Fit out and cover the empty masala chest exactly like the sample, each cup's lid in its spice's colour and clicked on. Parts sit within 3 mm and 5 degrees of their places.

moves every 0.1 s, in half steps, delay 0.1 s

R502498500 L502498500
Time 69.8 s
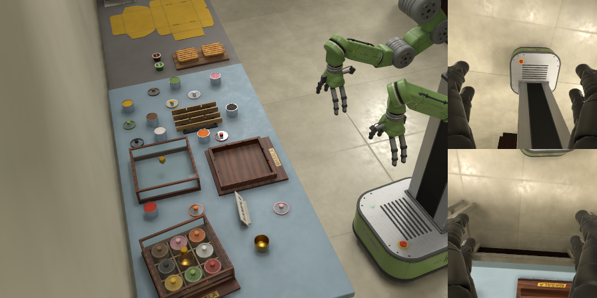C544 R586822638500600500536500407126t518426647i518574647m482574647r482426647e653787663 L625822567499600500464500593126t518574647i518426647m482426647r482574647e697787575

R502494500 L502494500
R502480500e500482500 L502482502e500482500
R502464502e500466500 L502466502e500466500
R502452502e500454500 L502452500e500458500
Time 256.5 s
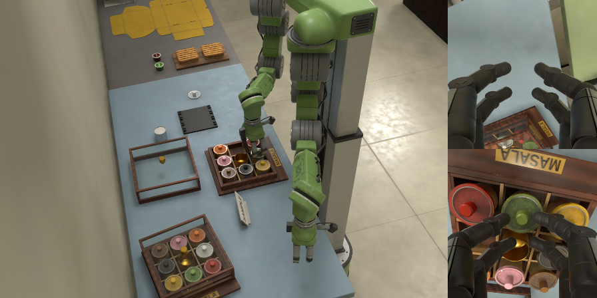C544 R506835583501600499544499410027t518479646i518521646m482518646r482482646e527788656 L537814455499600500490500401028t519522647i518478647m482479647r482521647e546767530

Rm500503501r500497501
hold
hold
Rt501500500
hold
R502498502
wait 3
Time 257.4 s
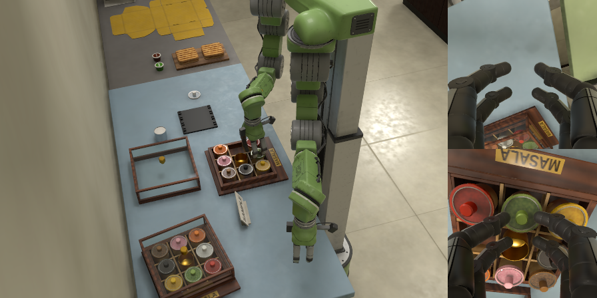C544 R506834583501600499544499410027t519479646i518522647m482521647r482479646e527788656 L537814455499600500490500401028t519522647i518478647m482479647r482521647e546767530

R500484502
R498470504
R485472515
R468480527
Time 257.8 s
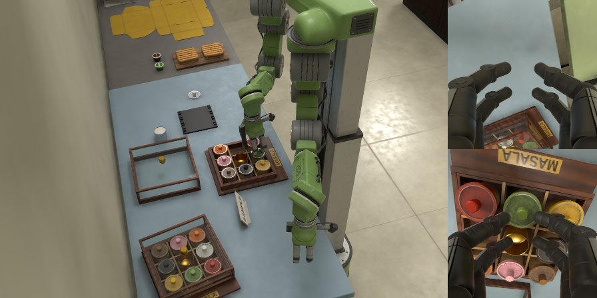C544 R505830583501600499544499410027t519479646i518522647m482521647r482479646e527787655 L537814455499600500490500401028t519522647i518478647m482479647r482521647e546767530

R443488543
R422492556
R412496561
R407498561
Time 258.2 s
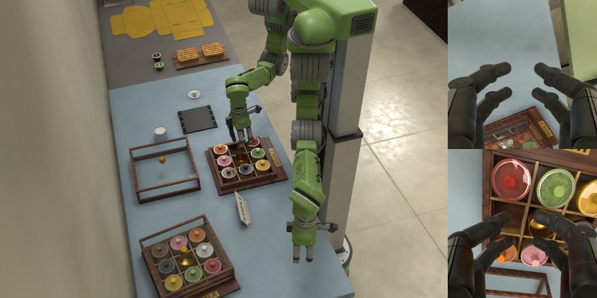C544 R489828595501600499544498410027t519479646i518522647m482521647r482479646e531785657 L537814455499600500490500401028t519522647i518478647m482479647r482521647e546767530

R404498560
R402498556
R400498552502500504500
R400498552
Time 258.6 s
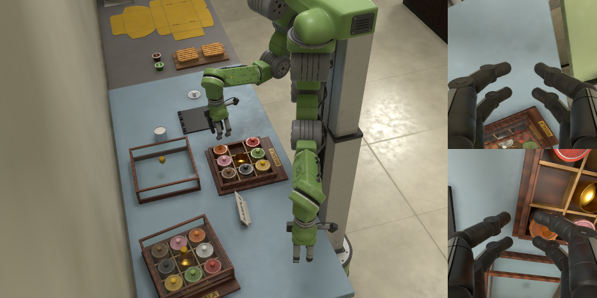C544 R468827607501600499544498410027t519479646i518522647m482521647r482479646e529783650 L537814455499600500490500401028t519522647i518478647m482479647r482521647e546767530

R400498550
R398498550
R402498550
R410498555
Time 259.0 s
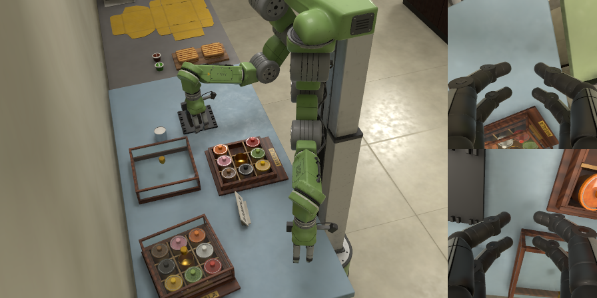C544 R449827616501600499544499410027t519479646i518522647m482521647r482479646e520783645 L537814455499600500490500401028t519522647i518478647m482479647r482521647e546767530

R431498572
R455500590e479490510
R474500604e493490515
R487502611e499494516 L504498502
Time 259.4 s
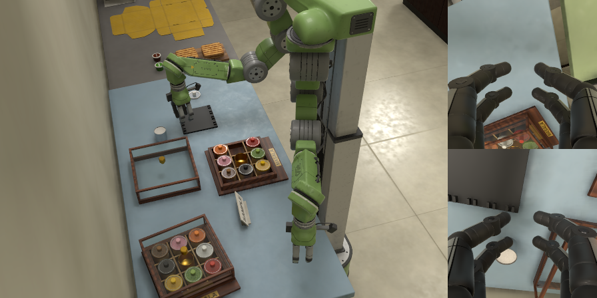C544 R435827636501600499544499410027t519479646i518522647m482521647r482479646e510780645 L536814455500600500490500401028t519522647i518478647m482479647r482521647e546766530

R495504613
R501504614
R507506614
R511508612
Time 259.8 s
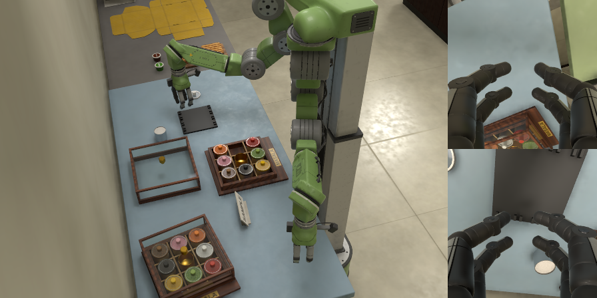C544 R435828657500600499544499410027t519479646i518522647m482521647r482479646e510780648 L537814455499600500490500401028t519522647i518478647m482479647r482521647e546766530

R511512612
R511516612
R508522608
R506530600
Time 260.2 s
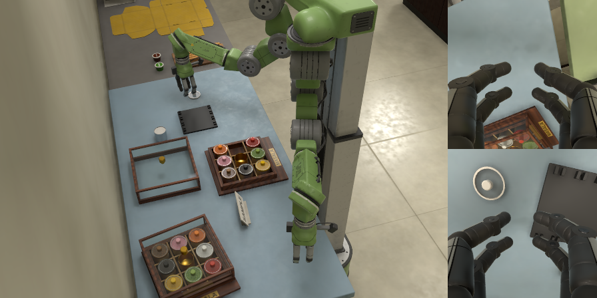C544 R437831681500600499544499410027t519479646i518522647m482521647r482479646e508780653 L537814455499600500490500401028t519522647i518478647m482479647r482521647e546766530

R504534572
R501534542
R501520518
R502506504
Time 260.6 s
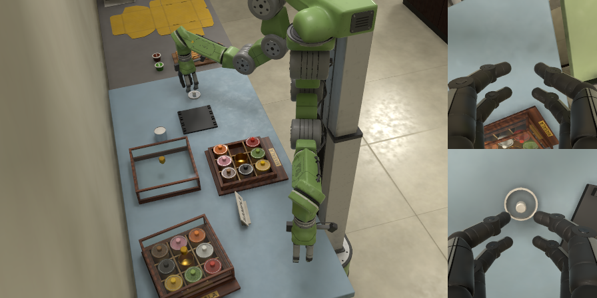C544 R437838695500600499544499410027t519479646i518522647m482521647r482479646e505781658 L536814455500600500490500401028t519522647i518478647m482479647r482521647e546766530

R502500500502500502500
hold
hold
R502516502
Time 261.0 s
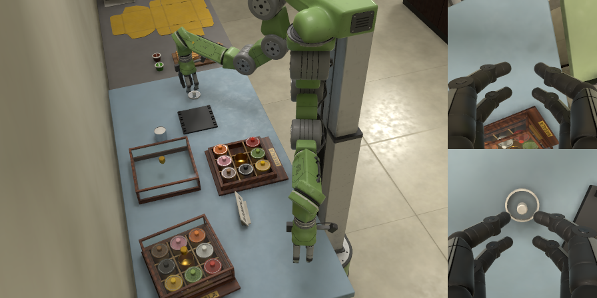C544 R438839695500600500544500410027t519479646i518522647m482521647r482479646e505781658 L537814455500600500490500401028t519522647i518478647m482479647r482521647e546766530

R502534500
R500538500
R502532502t500502500i500497500m500497500r500502500
R502520500t500504500i500495500m500495500r500505500
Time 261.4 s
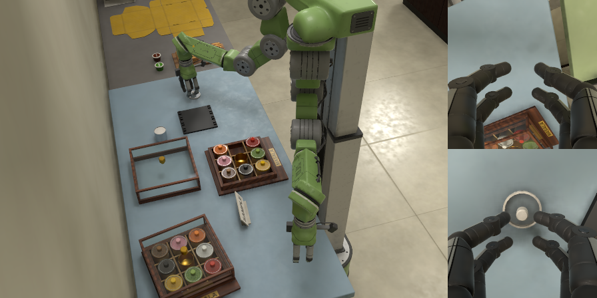C544 R437845695500600500544500410027t519479646i518522647m482521647r482479646e505783658 L537814455500600500490500401028t519522647i518478647m482479647r482521647e546766530

R502508500502500500500t500504500i500495500m500495500
Rt500504500i500495500m500495500r500505500
Rt499500500i500499500m500499500r500501500
Rt500508498i500488496m500488496r500512496
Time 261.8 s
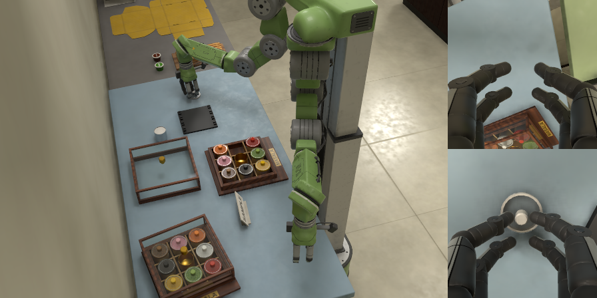C544 R438847695500600501544500410017t519483646i518516647m482516647r482484646e505783658 L537814455500600500490500401028t519522647i518478647m482479647r482521647e546766530

Rt500516493i500476489m500476489r500523489
Rt500521490i500470484m500471484r500529484
Rt500517492i500475487m500482490r500518490
Rt500515494i500478490m500486493r500514494
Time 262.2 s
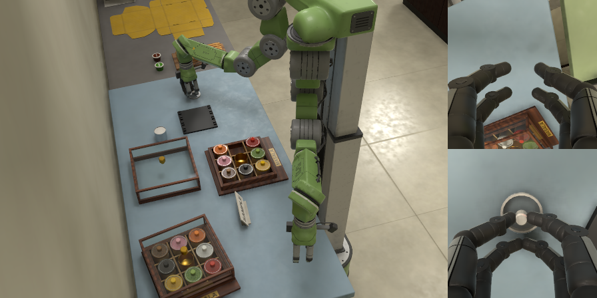C544 R438847695500600501544500410010t518486645i518512645m482505643r482494642e505784657 L537814455500600500490500401028t519522647i518478647m482479647r482521647e546766530

Rt500513495i500481492m500488495r500512496
Rt500512495i500483492m500490495r500510496
Rt500511496i500485494m500492497r500508497
Rt500508497i500488495m500495498r500505498
Rt500506498i500491497m500497499r500502499
Rt500505498i500493498m500499500r500500499
Rt500504499i500495499m500501501r500498501
Rt500503499i500496499m500503501r500497501
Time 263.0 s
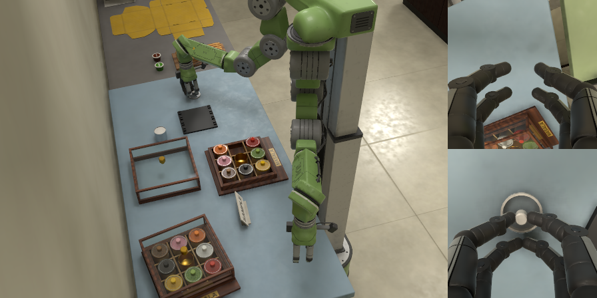C544 R438847695500600501544500410011t519486646i518513646m482506644r482493644e505784657 L537814455500600500490500401028t519522647i518478647m482479647r482521647e546766530

Rt500502500i500497499m500503501
R500486496t500501499i500498499m500504501r500497501
R497466486r500497501
R487452467t500501499i500499499r500497501
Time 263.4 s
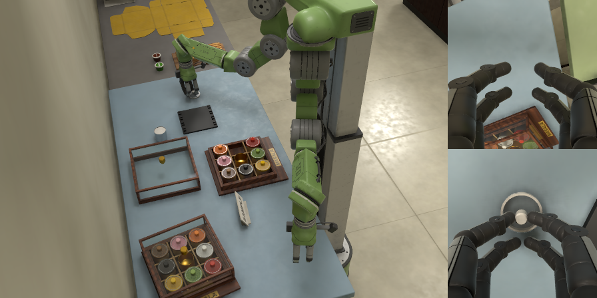C544 R437845694500600501544501410013t519485647i518514647m482510645r482490645e505783657 L537814455500600500490500401028t519522647i518478647m482479647r482521647e546766530

R475450440t500503499i500497499m500499500r500500501
R466454420t500506498i500492497m500494498r500506498
R463464409498500500500t500509497i500487495m500490496r500511496
R461474407m500492496r500509496
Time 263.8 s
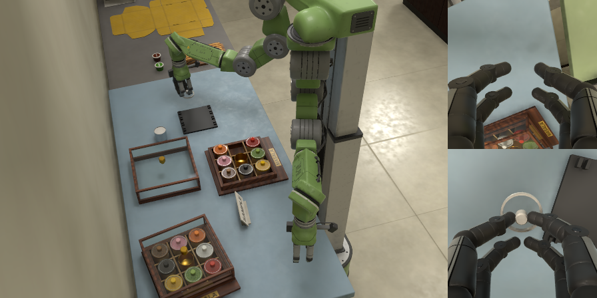C544 R431835680500600501544501410012t519486646i518513646m482508645r482491645e504781655 L537814455500600500490500401028t519522647i518478647m482479647r482521647e546766530

R461480407t500507497i501490496m500496498r500504498
R460486405t500505499i501493498m500499500r500501500
R460490405t500504499i501495498m500501500r500499500
R458490405t500503499i501496499m500502501r500498501
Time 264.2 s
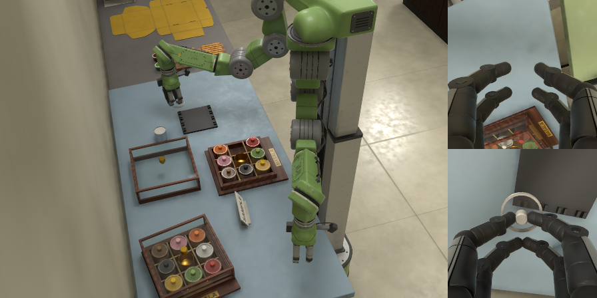C544 R421831656500600501544501410012t519486646i518513646m482507644r482493644e497779649 L537814455500600500490500401028t519522647i518478647m482479647r482521647e546766530

R458492405t500502499i501496499m500503501r500497501
R461494409i501497499r500497501
R465496416i501497499m500503501r500497501
R470496428t500502500i501498499
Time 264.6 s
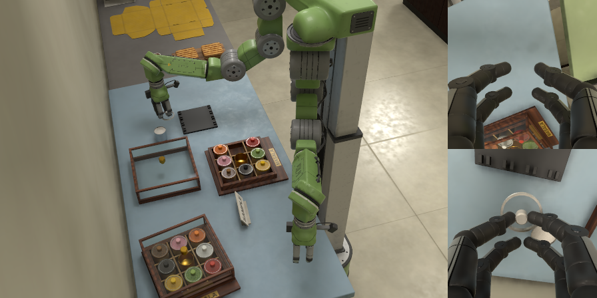C544 R412830636500600501544501410013t519485646i518514647m482509645r482490645e488777643 L536814455500600500490500401028t519522647i518478647m482479647r482521647e546766530

R475498440
R483498459i501497499
R493498483i501497499
R500498498t500501499i501498499
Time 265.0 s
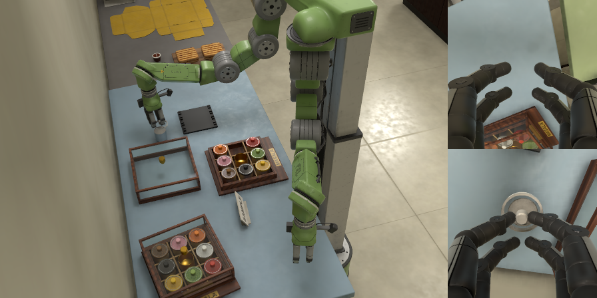C544 R408830626500600501544500410013t519485647i518514647m482511646r482489646e483776640 L537814455500600500490500401028t519522647i518478647m482479647r482521647e546766530

R502498502498500502500i501498499r500499500
Ri501498499
hold
R498506502t500504498i501494498m500497499r500503499
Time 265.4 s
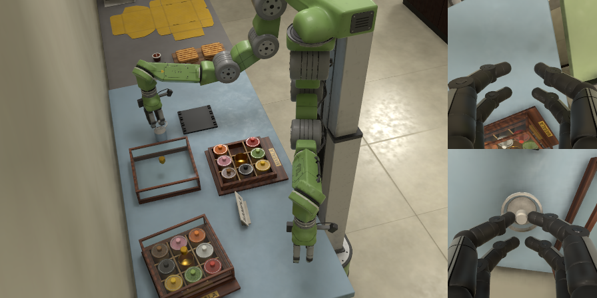C544 R408830626499600500544500410013t519485647i518514646m482511646r482488646e483776640 L537814455500600500490500401028t519522647i518478647m482479647r482521647e546766530

R494516498t500506498i501492497m500495498r500505498
R492524497502500500500i501491497m500495498r500506498
R494524498t500506498i501491497m500496498
R500524500500500502500t500513495i501480492m500487494r500514494
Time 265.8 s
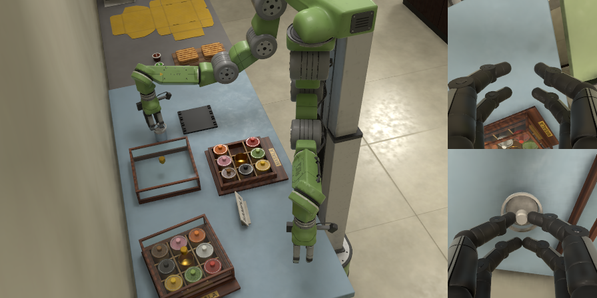C544 R406834626500600501544501410012t519486646i518513646m482507644r482492644e482776639 L537814455500600500490500401028t519522647i518478647m482479647r482521647e546766530

R502524502t500524487i501466480m500473483r500527483
R502526502t500532481i501457470m500465474r500535474
R502526502t500531481i501459471m500467475r500534475
R504528502t500530482i501459472m500467476r500533476
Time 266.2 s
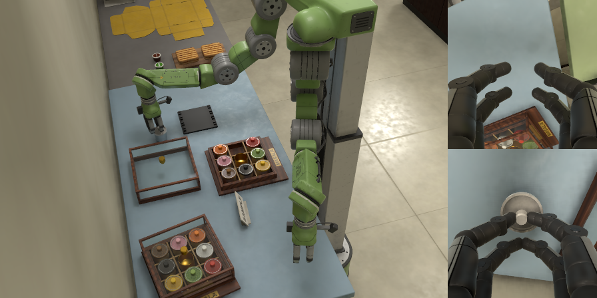C544 R405838626499600501544501410009t519487645i518512645m482504643r482495643e482777639 L537814455499600500490500401028t519522647i518478647m482479647r482521647e546766530

Ri500458471m500467475r500534475
R502518504t500531481i500457470m500466474r500535474
R502502504
R502488504
